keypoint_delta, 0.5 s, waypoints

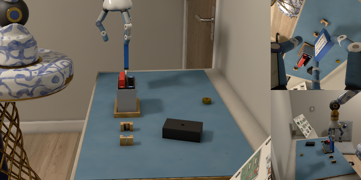R -59 271 1133, 0 100 1, 100 0 2, 75, tips 0 -43 146, 40 23 147, -41 23 147. Camera 471, -1 38 93, 100 2 0

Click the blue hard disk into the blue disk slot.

R509447403517500500485500500t500500500i485495497m516496498
